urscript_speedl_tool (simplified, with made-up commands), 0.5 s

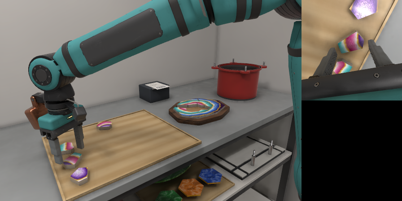R -236 315 501, 0 100 0, -43 0 -90, 67. Camera 359, -1 33 94, 100 4 0

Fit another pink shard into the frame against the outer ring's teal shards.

speedl(in_tool([0.000, -0.003, 0.034, 0.00, 0.00, 0.00]), a=5)
rq_move(100)
